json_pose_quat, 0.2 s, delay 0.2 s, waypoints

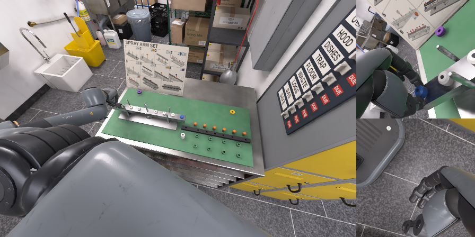R 13 -338 641, -78 0 -63, 63 1 -78, 32, tips 17 23 124, 26 71 125, 6 71 124, -15 71 121. L 334 600 975, -6 25 -97, -88 -46 -7, 3, tips 15 -34 123, 25 -61 125, 6 -45 63, -14 -43 57. Base. Head 31 57. Camera 109 34 1559, 47 27 -84, 51 -86 0
{"right": {"position": [0.013, -0.338, 0.641], "rotation": [0.307, -0.635, -0.640, 0.305], "gripper": 0.032, "thumb": [0.017, 0.023, 0.124], "index": [0.026, 0.071, 0.125], "middle": [0.006, 0.071, 0.124], "ring": [-0.015, 0.071, 0.121]}, "left": {"position": [0.334, 0.600, 0.975], "rotation": [0.094, -0.851, 0.509, 0.091], "gripper": 0.003, "thumb": [0.015, -0.034, 0.123], "index": [0.025, -0.061, 0.125], "middle": [0.006, -0.045, 0.063], "ring": [-0.014, -0.043, 0.057]}, "base": [0.000, 0.000, 0.000], "head": [0.533, 1.001]}

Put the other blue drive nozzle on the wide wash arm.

{"right": {"position": [0.013, -0.337, 0.641], "rotation": [0.305, -0.634, -0.642, 0.306], "gripper": 0.031, "index": [0.026, 0.071, 0.124], "middle": [0.006, 0.070, 0.125]}, "left": {"position": [0.333, 0.601, 0.974], "rotation": [0.096, -0.853, 0.505, 0.090], "gripper": 0.007, "thumb": [0.014, -0.030, 0.123], "index": [0.025, -0.065, 0.125], "middle": [0.006, -0.045, 0.064]}}
